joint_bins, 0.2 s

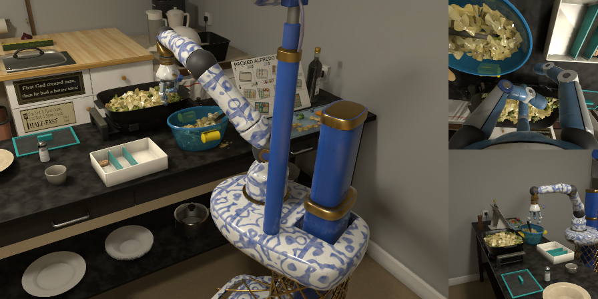R joints -21 42 -56 66 33 87 -74, 591 -72 1053, -1 0 -100, 69 72 0, 41, tips 0 28 102, 25 14 147, -25 14 147. Torso joints 494. Base. Camera -519 976 1690, 54 -68 -50, -78 -63 2

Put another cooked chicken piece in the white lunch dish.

128 129 128 127 128 128 129 73 128 128 128 128 128 128 128 128 128 128 119 94 118
